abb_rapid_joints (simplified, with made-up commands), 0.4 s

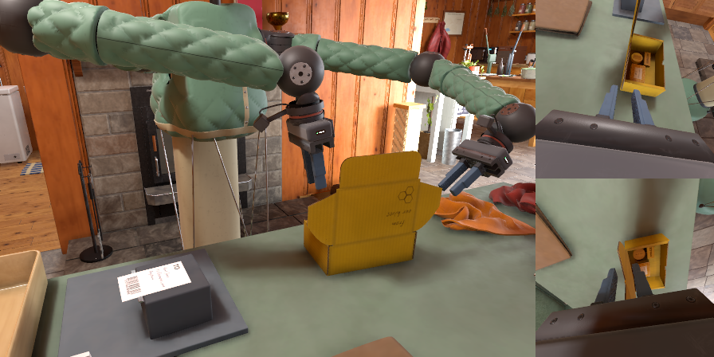R joints 99 40 -105 100 -84 69 -18, 816 -122 225, 7 16 -98, -97 23 -3, 28. L joints 81 43 -92 76 136 -68 -86, 894 194 171, -16 -75 -64, -97 23 -3, 26. Torso joints 676. Base. Camera 1364 -546 470, -82 47 -33, 50 87 -1
T_ROB_R: MoveAbsJ [98.8,39.8,-104.9,100.4,-84.1,69.2,-18.1], v10, fine, tool0;
T_ROB_R: g_MoveTo 27.7;
T_ROB_L: MoveAbsJ [81.2,43.3,-92.2,75.8,136.2,-67.6,-86.5], v10, fine, tool0;
T_ROB_L: g_MoveTo 25.5;
Set_torso [676.2];
Set_base [0.0,0.0,0.0];

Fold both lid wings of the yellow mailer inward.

T_ROB_R: MoveAbsJ [96.0,38.0,-105.3,96.7,-82.4,68.7,-21.4], v100, fine, tool0;
T_ROB_L: MoveAbsJ [79.9,40.9,-92.8,75.2,135.7,-66.4,-84.1], v100, fine, tool0;
Set_torso [679.8];
